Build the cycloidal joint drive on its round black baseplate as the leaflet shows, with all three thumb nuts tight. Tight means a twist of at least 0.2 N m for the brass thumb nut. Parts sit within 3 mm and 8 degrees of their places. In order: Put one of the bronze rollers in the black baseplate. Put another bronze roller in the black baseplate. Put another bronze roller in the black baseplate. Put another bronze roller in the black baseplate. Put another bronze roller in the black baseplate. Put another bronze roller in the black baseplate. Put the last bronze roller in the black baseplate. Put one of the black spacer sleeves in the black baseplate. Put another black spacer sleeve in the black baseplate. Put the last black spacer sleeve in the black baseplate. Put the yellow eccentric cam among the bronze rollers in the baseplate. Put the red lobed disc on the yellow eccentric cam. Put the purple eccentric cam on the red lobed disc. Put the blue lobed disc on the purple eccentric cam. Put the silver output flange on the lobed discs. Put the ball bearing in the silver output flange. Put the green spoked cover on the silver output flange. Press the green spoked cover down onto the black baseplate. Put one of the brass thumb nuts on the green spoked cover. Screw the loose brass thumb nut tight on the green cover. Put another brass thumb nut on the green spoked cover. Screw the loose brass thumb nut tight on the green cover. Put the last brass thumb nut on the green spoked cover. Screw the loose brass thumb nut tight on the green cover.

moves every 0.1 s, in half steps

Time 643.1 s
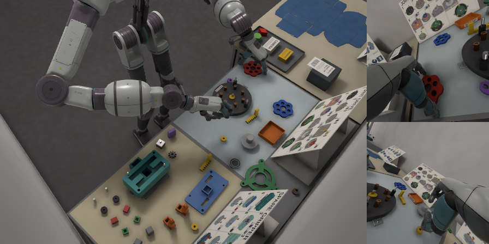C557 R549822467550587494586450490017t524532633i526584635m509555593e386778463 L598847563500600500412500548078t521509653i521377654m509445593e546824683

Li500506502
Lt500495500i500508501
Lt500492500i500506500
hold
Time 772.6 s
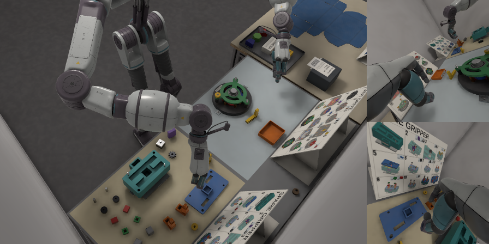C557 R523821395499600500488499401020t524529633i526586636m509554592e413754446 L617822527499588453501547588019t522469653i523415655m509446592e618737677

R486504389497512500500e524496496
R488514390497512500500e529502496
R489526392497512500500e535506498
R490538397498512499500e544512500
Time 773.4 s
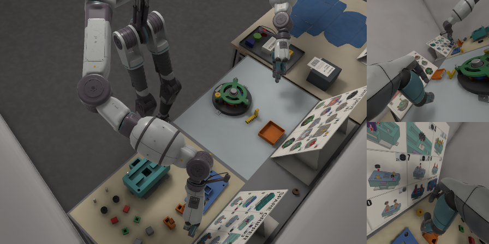C557 R519838359498600500473500404020t524529633i526586636m509554592e430759447 L617823527499588453501547588019t522469653i523415655m509446592e618738677

R501562496
R502546501
R502528504
hold
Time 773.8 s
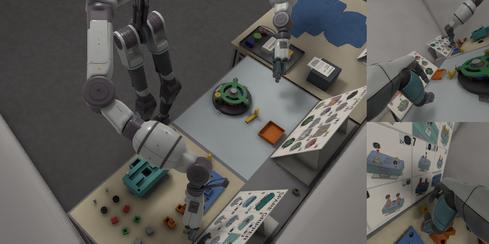C557 R519846359499600499473498404020t524529633i526586636m509554592e433763448 L617822527499588453501547588019t522469653i523415655m509446592e618738677

hold
hold
hold
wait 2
R502500501
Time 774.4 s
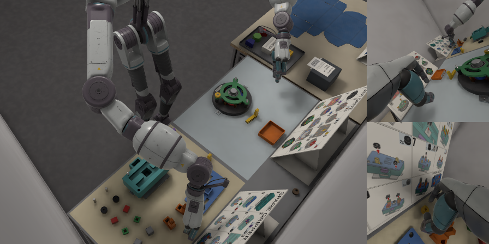C557 R519846359499600498473498404020t524529633i526586636m509554592e433763448 L617822527499588453501547588019t522469653i523415655m509446592e618738677

hold
hold
hold
R500504500
R500510500500502500500
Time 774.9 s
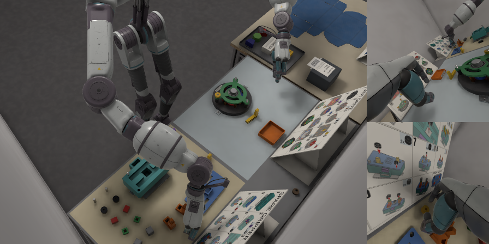C557 R519847359499600498473498404020t524529633i526586636m509554592e433764448 L617822527499588453501547588019t522469653i523415655m509446592e618738677

R500516500
R500518500
R502520501
R502520501
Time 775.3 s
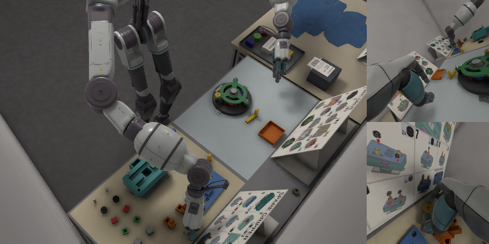C557 R519851359499600498472498404020t524529633i526586636m509554592e435765449 L617822527499588453501547588019t522469653i523415655m509446592e618738677

R500518500
R501514498
R501510498
R500506500
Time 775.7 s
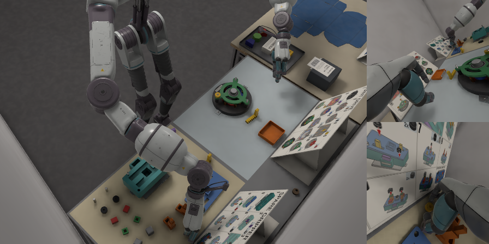C557 R519853359499600498472498404020t524529633i526586635m509554592e436767450 L617822527499588453501547588019t522469653i523415655m509446592e618737677

Ri499501500
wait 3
R500502500
R500500500
hold
hold
Rt500503500i500497501
Rt500507500i501494501
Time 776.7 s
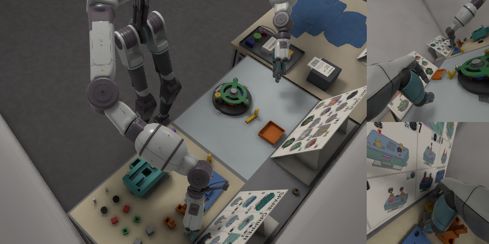C557 R519853359499600498472498404020t524530633i525586635m509554592e436767450 L617822527499588453501547588019t522469653i523415655m509446592e618738677

Rt500510500i501494500
Ri501495500
R500502500t500498500i500495500
Rt500495499i500497499
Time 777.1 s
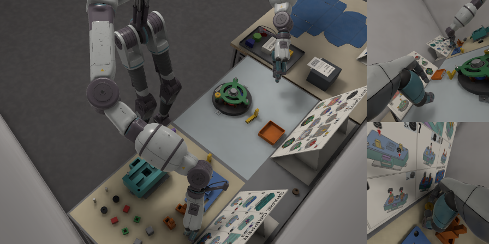C557 R519853359499600498472498404010t524537634i526580636m509554592e436767450 L617822527499588453501547588019t522469653i523415655m509446592e618738677

Rt501499498i501496498m500500496
Rt501504497i501496497
R500494500m500500496
R500482500t500506499i501494499m500500496
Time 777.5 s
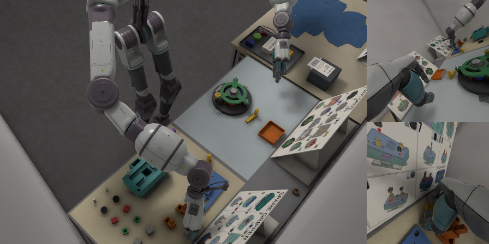C557 R519853359499600498472498404010t525536632i527578634m509555588e436767450 L617822527499588453501547588019t522469653i523415655m509446592e618738677

R500464500m500500496
R500450500500498500500m500500496e483472489
R502436507500492500500t501507498i501493498m500500496e473466488
R506422515500484500500m500500496e461464488
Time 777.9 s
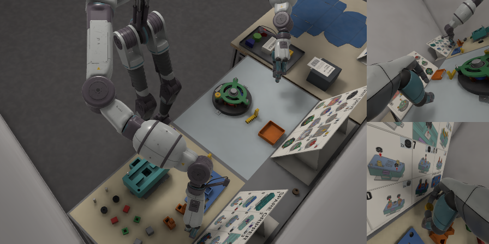C557 R520843359499600498474497403010t524536633i527577635m509555583e432762448 L617822527499588453501547588019t522469653i523415655m509446592e618738677

R514418536500478500500e454466490
R524428562502476501500i501493497m500501497e454472490
R536444582503474500500e460480495
R542460590503472500500e469486497
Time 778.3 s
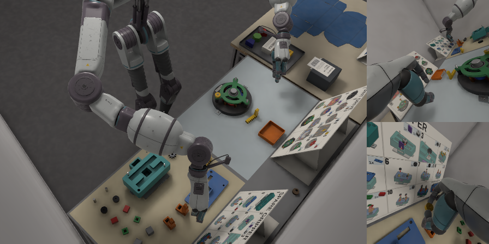C557 R524828371499600497491497400010t524536633i527577636m509556579e422756446 L617822527499588453501547588019t522469653i523415655m509446592e618738677

R542474596503472500500e476492501
R544490603502472501500e484500500
R544496603502472501500e490502502
R546500601503472500500e496504502
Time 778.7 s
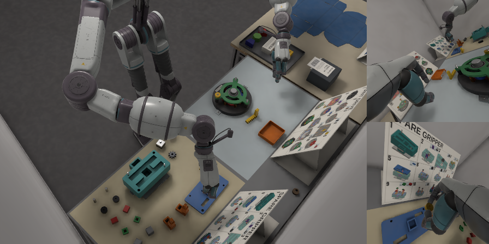C557 R533824391499600497511497401010t525536633i527577636m509556579e418755446 L617822527499588453501547588019t522469653i523415655m509446592e618738677

R546500601503472500500e500504503
R546504604503472500500e504508501
R547502602501472498500e510508501
R546502601501472498500e514508502
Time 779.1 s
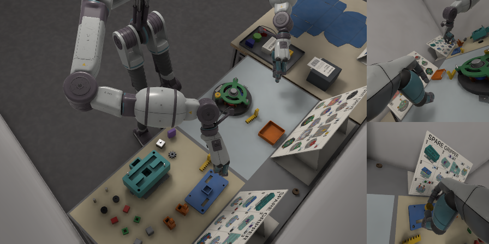C557 R542824410500600497528497404010t525536633i527577636m509556579e419756446 L617822527499588453501547588019t522469653i523415655m509446592e618738677

R546500601502472501500e517508501
R546500601502474501500e523508501
R544502603503474500500e526510501
R544500603501472498500e527510502
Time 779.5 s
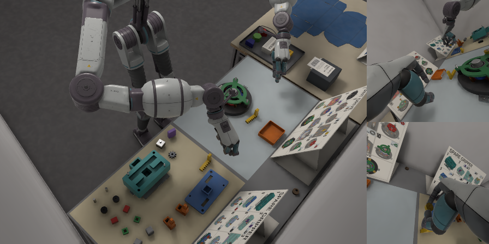C557 R552824434500600497549498413010t525536633i527577636m509556579e424758447 L617822527499588453501547588019t522469653i523415655m509446592e618738677

R544500600501472498500e531510503
R544502600502472501500e537510502
R544502600502472501500e541510503
R546500601501472498500e543510505
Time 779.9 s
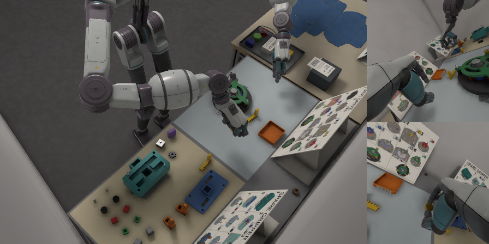C557 R562825455501600498565498424010t525536633i527577636m509556579e431761447 L617822527499588453501547588019t522469653i523415655m509446592e618738677

R546500601501474498500e546512507
R544500603503474500500e550512508
R543500601502472501500e553510508
R544500600500472500500e555510509
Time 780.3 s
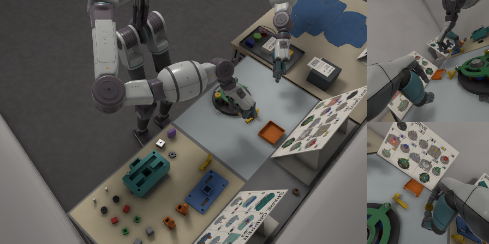C557 R570824473501600498577498436010t525536633i527577636m509556579e442763449 L617822527499588453501547588019t522469653i523415655m509446592e618738677

R542504596500474500500e555512512
R540508589501476498500e551514514
R534516575501478498500e542514515
R525528557503482500500
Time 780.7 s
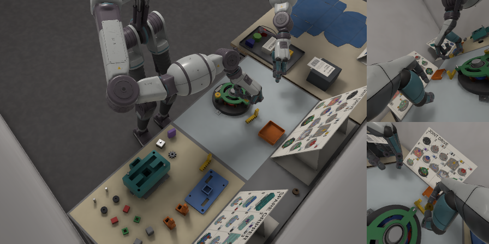C557 R580826495502600498589498454010t525536633i527577636m509556579e453765452 L617822527499588453501547588019t522469653i523415655m509446592e618738677

R514530536500486500500
R507530519500490500500
R502522507501494498500
hold
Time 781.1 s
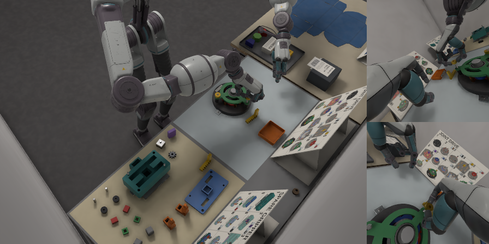C557 R582832500502600499592498461010t525536633i527577636m509556579e455769453 L617822527499588453501547588019t522469653i523415655m509446592e618738677

hold
hold
hold
R500502497
R500504497
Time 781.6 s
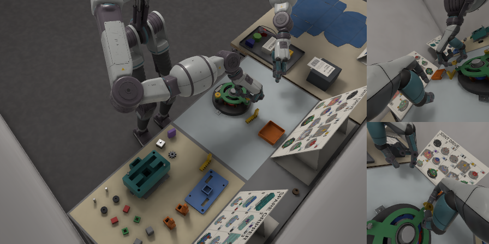C557 R582833500502600499592498461010t525536633i527577636m509556579e455769453 L617822527499588453501547588019t522469653i523415655m509446592e618738677

R501506498
R500508500
R500510500
R500510500
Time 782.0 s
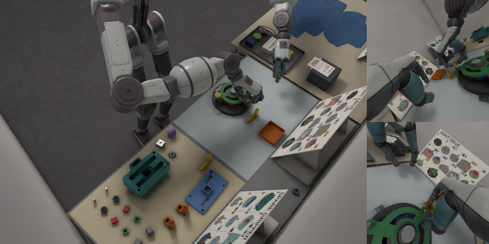C557 R582834499502600499592498461010t525536633i527577636m509556579e455770454 L617822527499588453501547588019t522469653i523415655m509446592e618738677

hold
hold
hold
R500506500
R500512500
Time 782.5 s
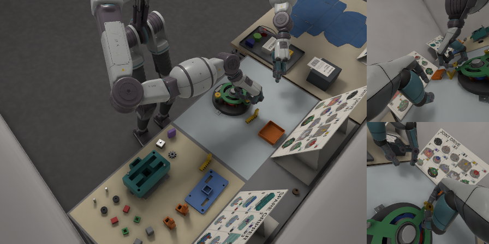C557 R582835499502600499592498461010t525536633i527577636m509556579e455770454 L617822527499588453501547588019t522469653i523415655m509446592e618738677

R500512500
R500508500
hold
Rt500506498i501493496
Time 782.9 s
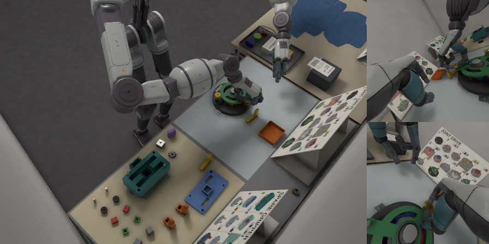C557 R582837499502600499592498461010t525536633i527577635m509556579e454771454 L617822527499588453501547588019t522469653i523415655m509446592e618738677

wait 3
Rt501505499i501495498
Rt500502500i500498500
Rt500499500i500501500
hold
hold
Rt500499500i500501500
Rt500496500i500503499
Rt500494500i499505500
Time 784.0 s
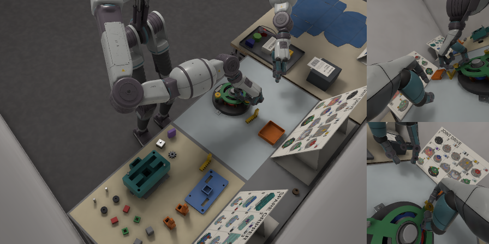C557 R582837499502600499592498461013t525534633i526579635m509556579e454771454 L617822527499588453501547588019t522469653i523415655m509446592e618738677

Rt500496500m500500501
Rt499500500m500499507
R500498500t500502500i500501500m500500507
R500488500t500502500i500501500m500500507
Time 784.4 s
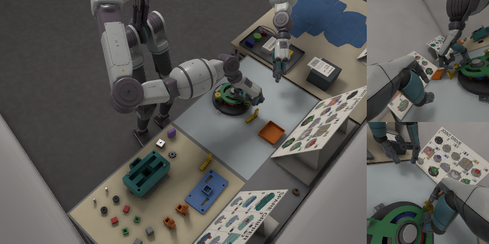C557 R582837499502600499592498461018t524530633i526584635m509555585e454771454 L617822527499588453501547588019t522469653i523415655m509446592e618738677

R500478500m500500507e505482494
R500468500m500499506
R500466500
R500476500m500500502
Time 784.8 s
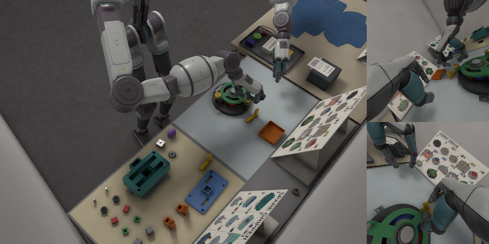C557 R582831499502600499592498461017t524531633i526584635m509554592e455768453 L617822527499588453501547588019t522469653i523415655m509446592e618738677

hold
hold
hold
R512498502500476500500t500502500i500499500
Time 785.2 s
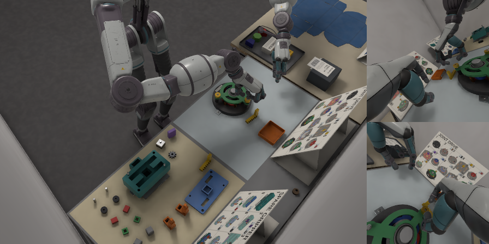C557 R582830499502600499592498462018t524531633i526584635m509555593e455767453 L617822527499588453501547588019t522469653i523415655m509446592e618738677

R522496505499452502500t500505500i501495500
R527496505500442500500e510454485
R528498508502440501500i501495500
R529500506502438501500t500502500i500495500
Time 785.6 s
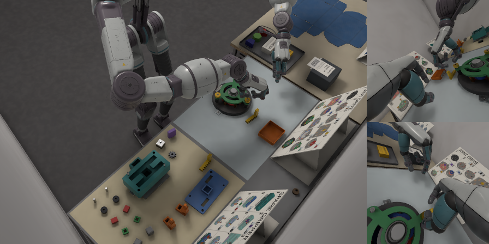C557 R586830501501600499600499497011t524536633i527579635m509555593e457760450 L617822527499588453501547588019t522469653i523415655m509446592e618738677

R529498506503438500500i500496500
R529500506503438500500t500502500i500496500
R529502506503438500500t500503500i501496500
R529504506503440500500t500504500i501496500
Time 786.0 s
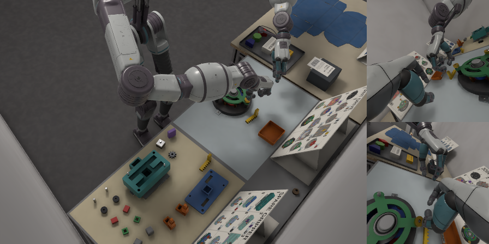C557 R593831502501600500589500546004t524539633i527573635m509555593e465752450 L617822527499588453501547588019t522469653i523415655m509446592e618737677

R526510506502440501500t500504500i501496500
R519520505502448501500t500504500i500496501
R513526503502458501500t500504500i500496501
R506532502500476500500t500504500i500495500
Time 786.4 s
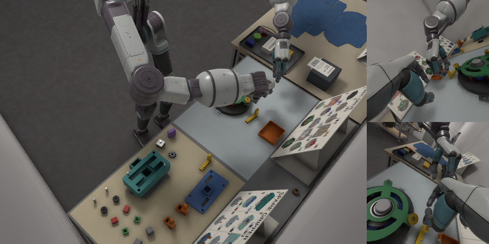C557 R596834503500600501570500572000t524543633i527569636m509555593e473757455 L617822527499588453501547588019t522469653i523415655m509446592e618737677

R503528500t500504500
R499518502t500504500
R498506499500500500500t500504500
Rt500505500
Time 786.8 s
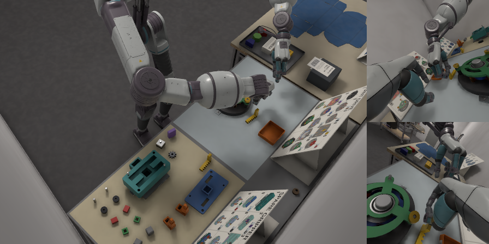C557 R596838503500600501567499574000t524548634i528566636m509555593e474760456 L617822527499588453501547588019t522469653i523415655m509446592e618737677

Rt500501499i500498499
R497500503t500501498i500497498m500500497
R484500513t500501498m500499496e492492494
R470500520i500497499m500499496e481490489
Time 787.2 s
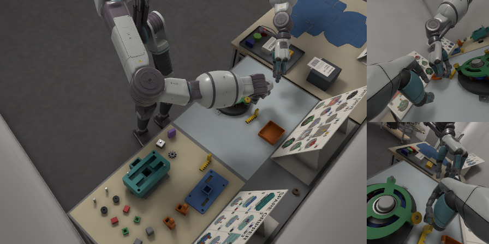C557 R594838504500600500567500574000t524548633i528565635m509554590e473760456 L617822527499588453501547588019t522469653i523415655m509446592e618738677

R465500507m500500496e472494487
R468500486e469498487
R466502472m500501498
R466502463
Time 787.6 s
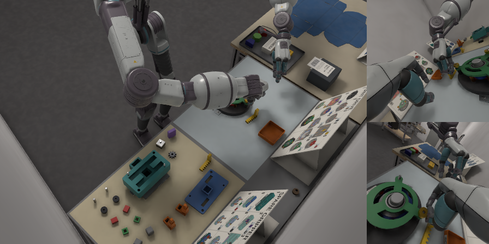C557 R590838502500600500567500575000t521550632i528565635m509555586e468758453 L617822527499588453501547588019t522469653i523415655m509446592e618738677

R465502460m500500499
R464500462t504502500i501496498
R461500465t504504499i501493497m500500497
R457504467i502490495m500500496e459494487
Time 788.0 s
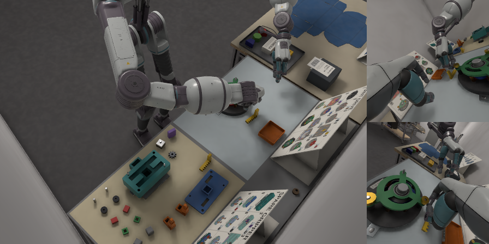C557 R583838493500600501568499574000t524552632i527567637m509555584e461759451 L617823527499588453501547588019t522469653i523415655m509446592e618738677

R459504471
R471500476m500500497
R502500488m500501497
R541500501
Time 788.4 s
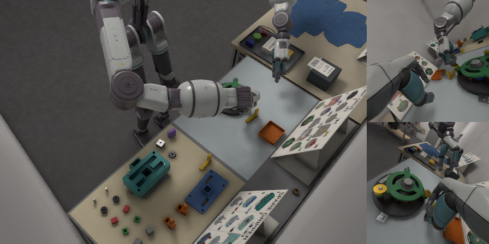C557 R580838489501600501567499574000t524551632i528566636m509555580e456758450 L616822527499588453502547588019t522469653i523415655m509446592e618738677

R567502532
R569504558m500500499e572500524
R556500570t500499500i501498498e563496521
R537496565t500498500m500500502e546496517
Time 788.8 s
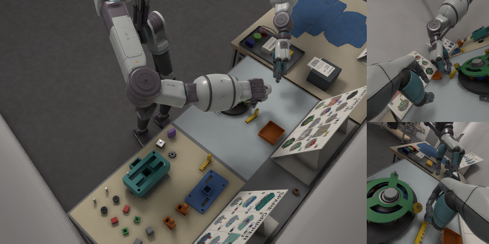C557 R594838500500600501567500574000t524550632i528566636m509556579e470759454 L617822527499588453501547588019t522469653i523415655m509446592e618738677

R507498550i501499498m500499504e518500507
R487500531m500499505e495500496
R475500505e478498489
R472502484i500498499m500500502e471498488
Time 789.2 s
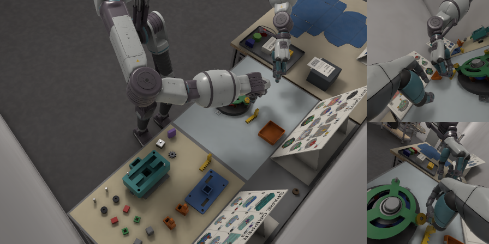C557 R592838505500600500567500574000t522551631i529566635m509555584e471758455 L617822527499588453501547588019t522469653i523415655m509446592e618738677

R466502469
R463502464m500500501
R462502461t503500501i500497499m500500501
R464502462t504502500i501495498m500500499
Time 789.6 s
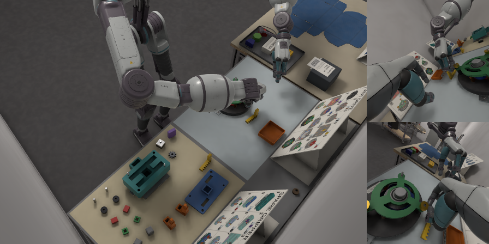C557 R586838497500600501567499574000t522550632i528568637m509555585e465758452 L617822527499588453501547588019t522469653i523415655m509446592e618738677

R461502465t504503499i501493496m500500497
R457504467i502490495m500500496e459496487
R458504470m500500497e463496488
R471500473m500501497e475496492
